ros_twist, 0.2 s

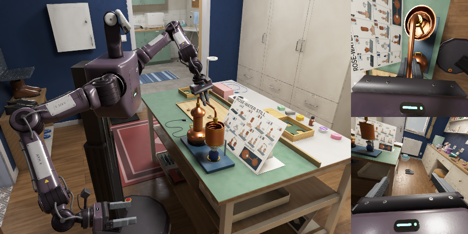R 226 -541 963, 90 40 -18, 44 -84 32, 110. L 483 99 1102, 29 0 -96, -85 -46 -26, 11. Base. Camera 476 -1133 1634, -12 89 -45, 99 12 -3

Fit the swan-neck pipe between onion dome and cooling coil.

right_twist: {linear: {x: 0.000, y: 0.000, z: 0.000}, angular: {x: 0.00, y: 0.00, z: 0.00}}
right_gripper: {position: 0.110}
left_twist: {linear: {x: 0.000, y: -0.005, z: -0.004}, angular: {x: 0.00, y: 0.01, z: 0.00}}
left_gripper: {position: 0.051}
cmd_vel: {linear: {x: 0.000, y: 0.000}, angular: {z: 0.00}}
